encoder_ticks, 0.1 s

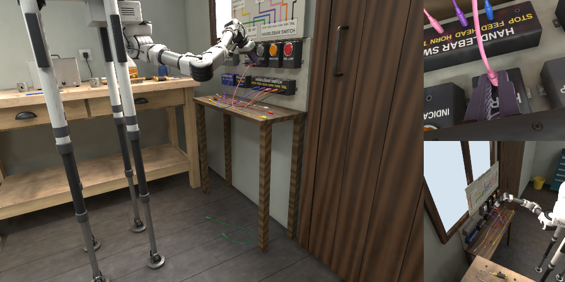R joints 68 72 -65 112 56 -87 35, 815 -150 995, 64 -3 -77, 6 100 1, 11. Torso joints 616. Base. Camera -113 -1271 1061, 46 82 -33, 86 -50 -5
2821,2862,1305,3324,2683,1059,2451,11,616,0,0,2048

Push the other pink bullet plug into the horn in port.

2810,2865,1305,3307,2680,1065,2446,0,616,0,0,2048
